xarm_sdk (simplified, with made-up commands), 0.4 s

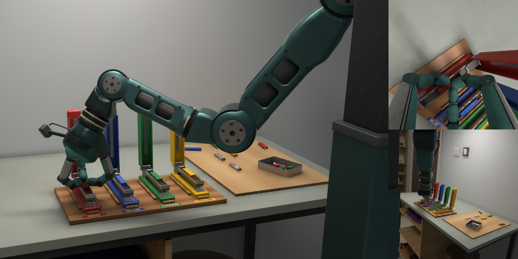R 376 440 48, 38 -1 -93, 45 -87 19, 8, tips 0 -16 137, 4 3 135, -13 8 137. Base. Camera -759 659 473, 89 -38 -25, -39 -92 3
arm.set_servo_cartesian([376.0, 439.9, 47.9, 168.4, -19.1, 31.4])
arm.set_gripper_position(44)
arm.move_thumb(0.0, -15.7, 136.7)
arm.move_index(4.3, 2.5, 135.1)
arm.move_middle(-13.4, 7.8, 136.7)
base.move(0.0, 0.0, 0.0)

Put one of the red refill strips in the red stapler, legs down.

arm.set_servo_cartesian([376.0, 440.1, 49.8, 168.4, -19.1, 31.4])
arm.set_gripper_position(59)
arm.move_thumb(0.0, -17.2, 137.0)
arm.move_index(5.8, 3.5, 135.1)
arm.move_middle(-15.0, 8.8, 136.6)
